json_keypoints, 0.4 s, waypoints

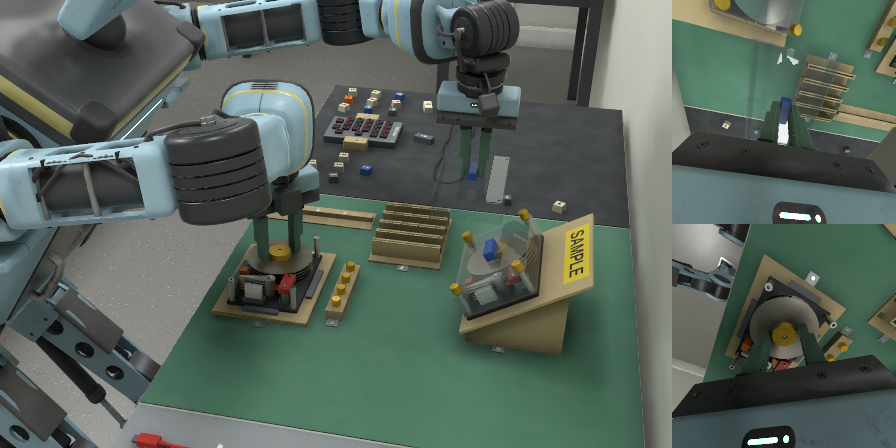R 368 22 51, 0 0 -100, 73 68 0, 39. L 626 161 143, 0 0 -100, -100 0 0, 13. Base. Camera 715 -1060 765, -20 83 -51, 97 23 0
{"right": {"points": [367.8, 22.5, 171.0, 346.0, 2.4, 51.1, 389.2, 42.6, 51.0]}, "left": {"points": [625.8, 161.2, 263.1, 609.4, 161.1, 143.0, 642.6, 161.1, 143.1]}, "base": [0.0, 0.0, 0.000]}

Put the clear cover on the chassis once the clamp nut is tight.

{"right": {"points": [368.4, 22.5, 171.2, 370.5, -6.9, 51.2, 366.1, 52.0, 51.2]}, "left": {"points": [625.8, 161.0, 263.5, 616.0, 160.9, 143.4, 636.2, 161.0, 143.5]}}
